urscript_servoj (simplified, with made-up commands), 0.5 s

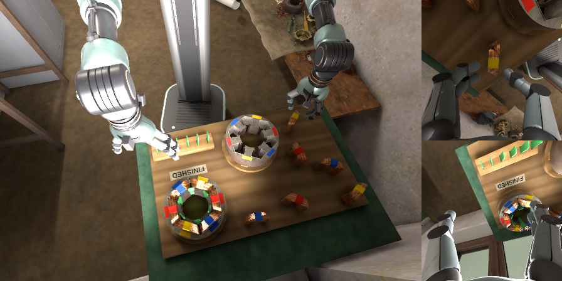R joints 53 -21 34 -13 -88 -72, 626 -18 247, 0 0 -100, 0 100 0, 126, tips 0 -75 146, 12 74 147, -12 74 147. L joints -4 34 88 34 -84 60, 395 440 119, 0 0 -100, -48 -88 0, 41, tips 0 30 146, 12 -29 147, -12 -29 147. Torso joints 849. Base. Camera 849 154 756, -45 -2 -89, -4 100 0
right: servoj([0.9211, -0.3719, 0.5875, -0.2225, -1.5432, -1.2629])
right: rq_move(0)
right: set_thumb([0.000, -0.075, 0.146])
right: set_index([0.012, 0.074, 0.147])
right: set_middle([-0.012, 0.074, 0.147])
left: servoj([-0.0696, 0.5911, 1.5373, 0.5924, -1.4726, 1.0549])
left: rq_move(171)
left: set_thumb([0.000, 0.030, 0.146])
left: set_index([0.012, -0.029, 0.147])
left: set_middle([-0.012, -0.029, 0.147])
set_torso([0.849])
set_base([0.000, 0.000, 0.0000])

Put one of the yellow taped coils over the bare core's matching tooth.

left: servoj([-0.0563, 0.5741, 1.5255, 0.5757, -1.4752, 1.0491])
left: rq_move(170)
